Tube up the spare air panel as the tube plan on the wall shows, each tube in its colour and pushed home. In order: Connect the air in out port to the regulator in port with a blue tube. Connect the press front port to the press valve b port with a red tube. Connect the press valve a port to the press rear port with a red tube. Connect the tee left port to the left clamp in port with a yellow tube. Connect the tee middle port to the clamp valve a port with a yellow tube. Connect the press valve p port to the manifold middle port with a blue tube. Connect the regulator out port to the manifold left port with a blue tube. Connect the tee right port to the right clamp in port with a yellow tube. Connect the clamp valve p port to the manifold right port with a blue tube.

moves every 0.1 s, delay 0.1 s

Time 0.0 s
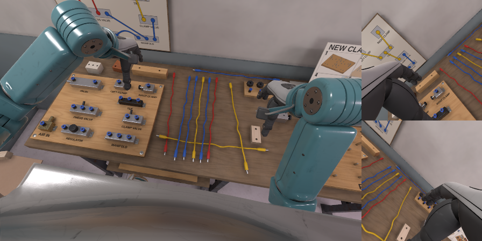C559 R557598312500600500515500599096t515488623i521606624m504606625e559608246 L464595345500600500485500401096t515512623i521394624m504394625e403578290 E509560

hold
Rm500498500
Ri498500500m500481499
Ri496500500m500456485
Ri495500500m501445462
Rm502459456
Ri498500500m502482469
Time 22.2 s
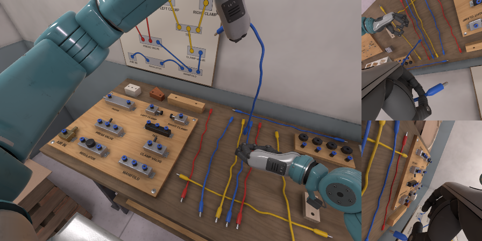C545 R554606330501543590400500502014t518526606i517568608m506543574e600600223 L532535367527531591454421540000t518461605i519448608m506455562e451535328 E525546

R505502538504500500500
R503501532503500500500
R502500522502500500500
R502500513
R501500506501500500500
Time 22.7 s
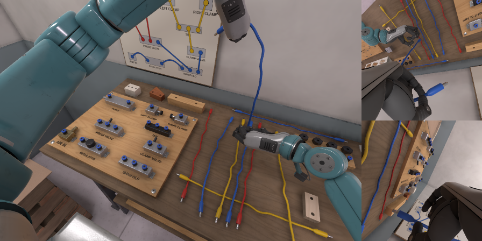C545 R556607345501538592400500501014t518526606i517568608m506543574e596598234 L532535367527531591454421540000t518461605i519448608m506455562e451534328 E525546

hold
hold
hold
R500501499496500499500
R500501499493500498500t500503499i501496499m500500499
R501501503493501498500t500502500i500498500m500501500
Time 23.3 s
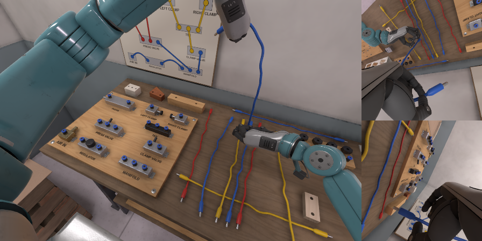C545 R556607345501541591400501501014t518526606i517567608m506543574e597597235 L532535367527531591454421540000t518461605i519448608m506455562e451535328 E525546

R501501507494501498500t500502499i500498499m500500499
R500500508496500499500t500510497i501491496m500500498
R500500507t500503501i500496501m500500501
R500500504t500502502i500497502m500500501
R500500502t500500502i500498502
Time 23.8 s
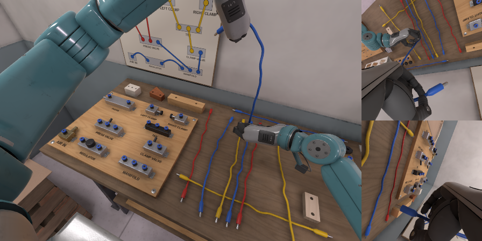C545 R556607348503547588400503502004t518533605i518560607m506543573e596595240 L532535367527531591454421540000t518461605i519448608m506455562e451535328 E525546

Ri501495500
Rt500503500i501495500
Rt500504500i500495500
Ri500495500
Rt500503500i501495500
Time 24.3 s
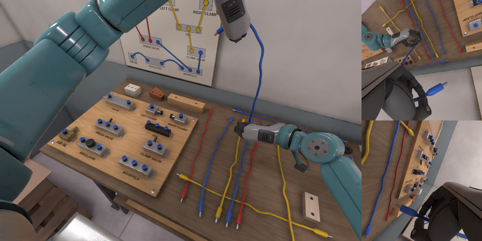C545 R556607348503547588400503502000t518535607i519556608m506543574e596595240 L532535367527531591454421540000t518461605i519448608m506455562e451535328 E525546

Rt500503499i501495499
Rt500500498i500498498
Rt501511493i502488492m500500499
Rt502520487i504481486m500500497
R501499500t503524483i505478482 L500500499
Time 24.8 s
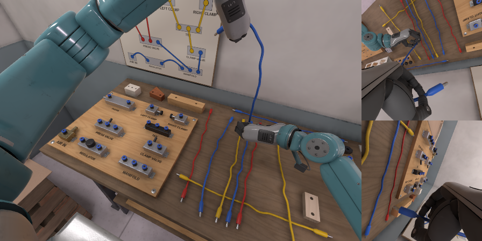C545 R556607348503547588400503502000t518536606i519552608m506543573e596595240 L532535367527531591454421540000t518461605i519448608m506455562e451535328 E525546

R502495499m500500497 L500502497498500498500
R503490497500501500500t503524484m500500497 L499504495496500496500
R505481494i505479483m500500497 L498507491493500492500
R507472491500502501500m500500497 L497511487491500489500
R510462488500502501500m500500497 L496515484487500485500
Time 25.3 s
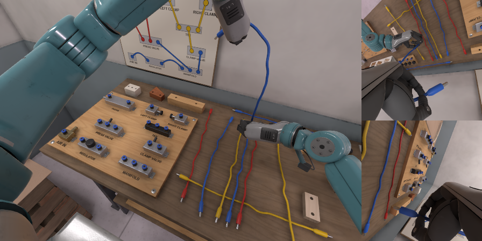C545 R557603347504547588400503502000t518537606i519552607m506544569e598594239 L532536364529534589449426545000t518461605i519448608m506455562e450537328 E525546

R512456485500502501500m500500497 L496519481484500482500
R515451484500503501500m500500497e516487499 L495523480482500480500
R515450482500503501500e515486500 L495526481481501479500
R516451481500503501500m500501498 L495527484482501479500
R516454481500503501500 L496526488483500481500
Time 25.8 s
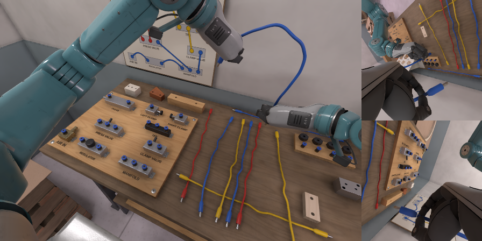C545 R564580339507547588400501507000t518537606i519552607m506544564e606588238 L531547354542546578430461561000t518462605i519448608m506455562e438553327 E525546

R515461484 L498524492485500484500
R512469487500502500500 L498520494488500487500
R508479491 L499515497492500491500
R505487494 L499509498495500494500
R503494497 L500504499
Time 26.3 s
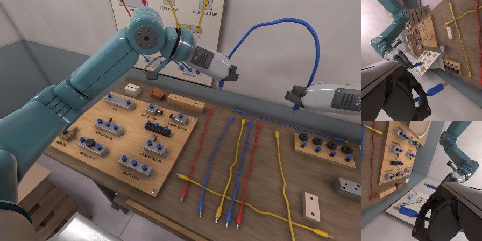C545 R571561331510547588401500511000t518537606i519552607m506545563e613579238 L530559349556550566424498565000t518462605i519448608m506455562e427570320 E525546

R501498499
hold
hold
hold
hold
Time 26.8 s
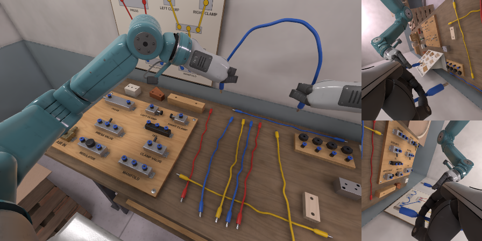C545 R572560331510547588401500511000t518537606i519552607m506545563e613579237 L530560349557550566424500565000t518462605i519448608m506455562e427570319 E525546

hold
hold
hold
B499502504
B497509516
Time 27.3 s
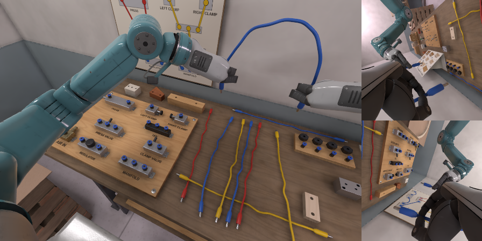C545 R572560331510547588401500511000t518537606i519552607m506545563e613579238 L530560349557550566424500565000t518462605i519448608m506455562e426570319 E525546

B493518534
B489527550
B486532559
R498499499500501500500 B486532559
B487528553
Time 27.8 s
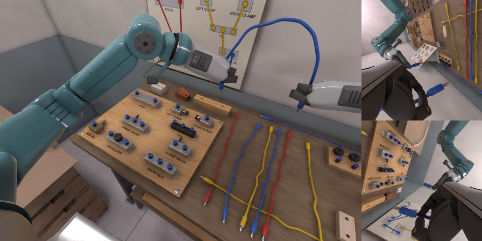C545 R572560331510547588401500511000t518537606i519552607m506545563e611579240 L530560349557550566424500565000t518462605i519448608m506455562e423570318 E525546

R502500499 B491521540
B495512523
B500505511
B504507517
B509514534
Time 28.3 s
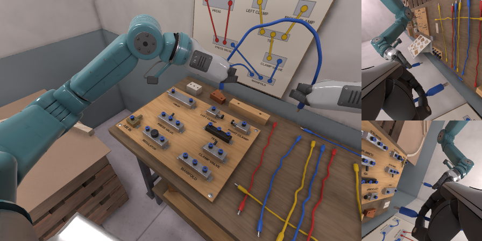C545 R572560331511547588401500512000t518537606i519552607m506545563e613579239 L530560349557550566424500566000t518462605i519448608m506455562e425570320 E525546

B512522550
B513526559
B512527560
B511524552
B508517539
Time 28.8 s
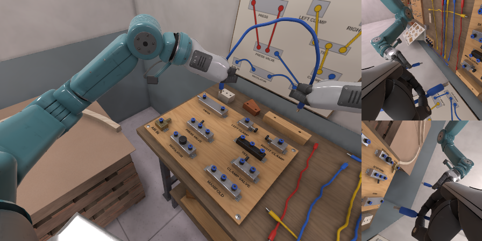C545 R572560331511547588401500512000t518537606i519552607m506545563e612579240 L530560349557550566424500565000t518462605i519448608m506455562e424570319 E525546

B505509521
hold
hold
hold
hold
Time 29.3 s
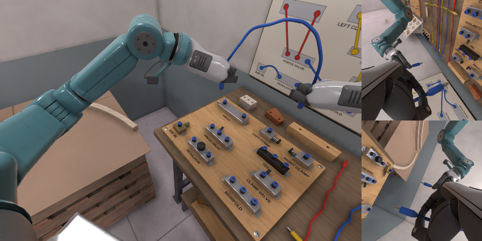C545 R572560331511547588401500512000t518537606i519552607m506545563e613579238 L530560349557550566424500566000t518462605i519448608m506455562e427570319 E525546

hold
hold
R500501500 L500500500
R496504502500499500500 L496504502500499500500
R491508504500497500500 L491510504500498500500
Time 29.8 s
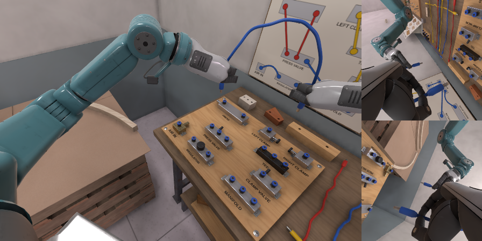C545 R572560331511547588401500512000t518537606i519552607m506545563e613579238 L530560349557550566424500565000t518462605i519448608m506455562e426570319 E525546

R483516507499495501500 L484518508501496501500
R476524509499493501500 L478525512501494501500
R469531513499491501500 L471532516502493501500
R464535515499489501500 L468538518502492501500
R462537516498488501500 L468540519502491501500
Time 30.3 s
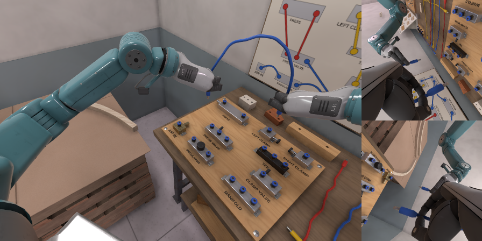C545 R559571335499548588400499500000t518537606i519552607m506545563e606585241 L518572355550549572419498558000t518462605i519448608m506455562e414574312 E525546

R463537516498488501500 L470541520501491501500
R463537516498489501500 L474542522501491502500
R463537516498489501500 L477543524502492502500
R463537516499489501500 L481545523502493501500
R463536515499489501500 L484546521501494501500
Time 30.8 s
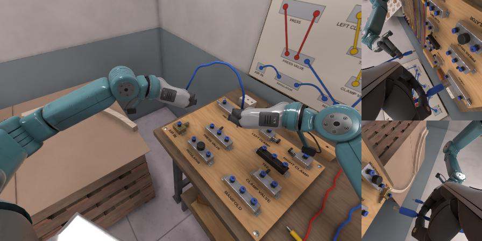C545 R541589343482551584402497481000t518537606i519552607m506545563e596589247 L505592365538548579411495546000t518462605i519448608m506455562e406577304 E525546

R467533513499490501500 L490543517501496501500
R472527512499491501500 L495537513501497501500
R480519509499494501500 L498527507
R488512505499496500500 L500518503
R495506502 L500509501
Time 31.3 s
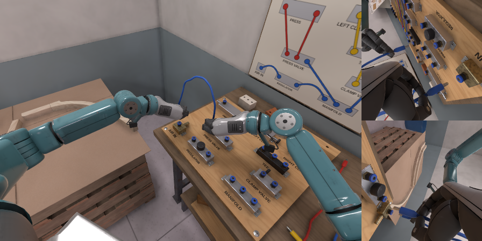C545 R524605349467552579407494464000t518537606i519552607m506545563e582590256 L500613373532547582408493540000t518462605i519448608m506455562e407583301 E525546

R498502500
hold
hold
hold
hold
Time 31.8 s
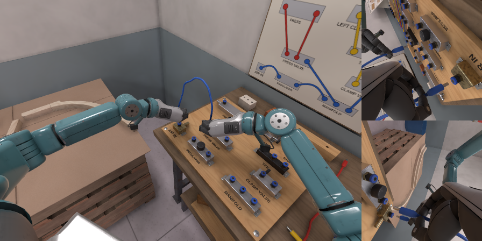C545 R523606349466552578407494463000t518537606i519552607m506545563e582590256 L500614374532547582409493540000t518462605i519448608m506455562e407583301 E525546

hold
hold
hold
hold
hold
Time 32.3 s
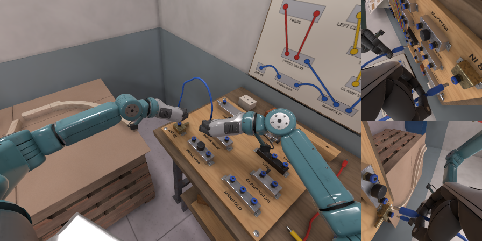C545 R523606349466552578407494464000t518537606i519552607m506545563e582590256 L500614374532547582409493540000t518462605i519448608m506455562e407583301 E525546

hold
hold
hold
L501501500
L501503501
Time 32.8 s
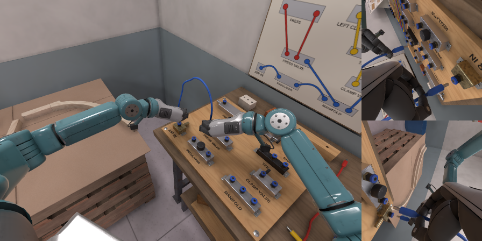C545 R523606349466552578407494464000t518537606i519552607m506545563e582590256 L500614374532547582409493540000t518462605i519448608m506455562e407583301 E525546

L501505501
L501506500
L500507500
L500507500
L500505500
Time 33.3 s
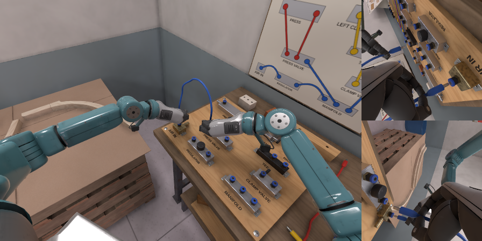C545 R523606349466552578407495464000t518537606i519552607m506545563e582590256 L500617374532547582408493540000t518462605i519448608m506455562e408584301 E525546

L500503500
hold
L500501500
hold
hold
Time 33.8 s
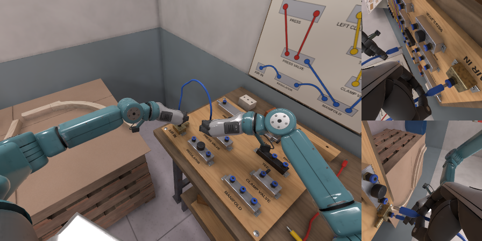C545 R523606349466552578407495464000t518537606i519552607m506545563e582590256 L500618374532547582408493540000t518462605i519448608m506455562e409585301 E525546

hold
L501504501498500501500
L502507502496500502500
L502507501
L500507500498500501500
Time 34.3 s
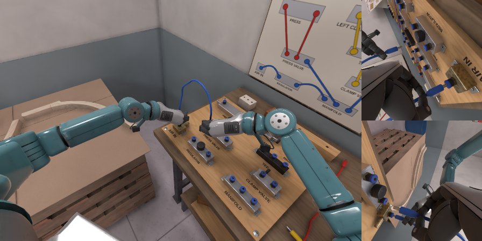C545 R523606349466552578407495464000t518537606i519552607m506545563e582590256 L501619375531550581409493540000t518461605i519448608m506455562e410585302 E525546

L499510499
L499513499
L498517498
L497520498
L497519498
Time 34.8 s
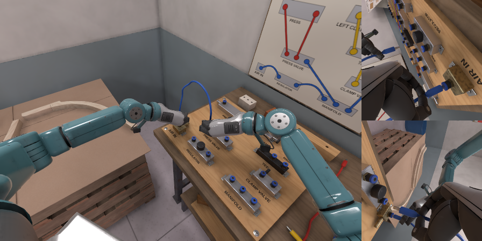C545 R523606349466552578407495464000t518537606i519552607m506545563e581590257 L501621375531550581408493540000t518461605i519448608m506455562e410585302 E525546

R500501502
hold
hold
L500507499499500501500
L501500500500500500500
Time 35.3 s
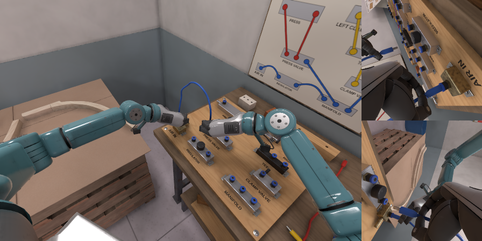C545 R523606350466552578407495464000t518537606i519552607m506545563e581590257 L500622375531550581408493540000t518461605i519448608m506455562e410586302 E525546

L501498500
L500498500
hold
Lt503479486i505521483
L500499500500500499500t502483490i504518487m500500499
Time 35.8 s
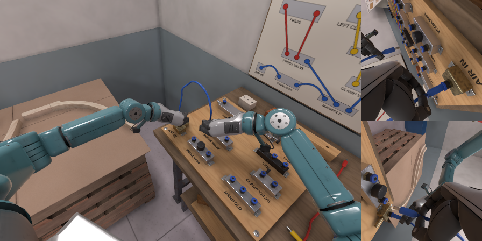C545 R523606349466552578407495464000t518537606i519552607m506545563e582590256 L500621374531550581408493540000t518462605i519448608m506455562e410585301 E525546

Lt502486493i503515490m500500498
Lt502490495i503512492m500500499
Lt502489494
Lm500500501
hold
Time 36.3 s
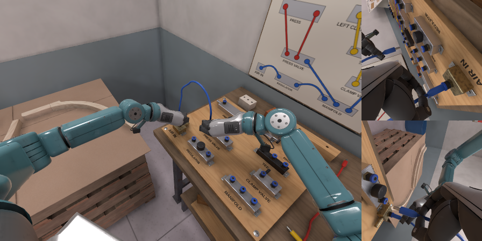C545 R523606349466552578407495464000t518537606i519552607m506545563e582590256 L500621374532550581408494540000t517462606i519448609m506454561e410585301 E525546

hold
L501498500
Lt502488494i503513491
Lt502485492i503515489m500500501
Lt503483490i504517487
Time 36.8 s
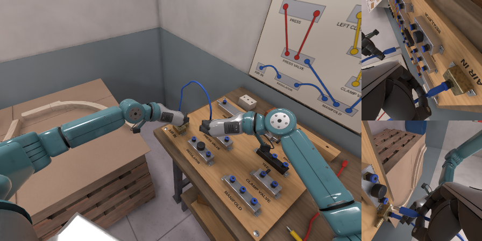C545 R523606349466552578407495464000t518537606i519552607m506545563e582590256 L501621374532550581408494540000t517462606i519448609m506455562e410585301 E525546

Lt503481488i505519485
Lt503479486i505521482
Lt503481487i505519484
Lt502490494i502508492m500500502
Lt501503500i500494497m500501506
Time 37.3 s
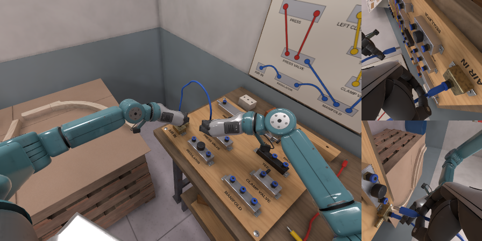C545 R523606349466552578407495464000t518537606i519552607m506545563e582590256 L501621374532550581408494540000t517462605i519448609m506455563e410585301 E525546

Lt500509501i498487499m500501506
L500499500t500510502i498487500m500502508
Lt498508501i498491501m500502505
Lt500503500i500498500m500500505
Lt500499500i500501500
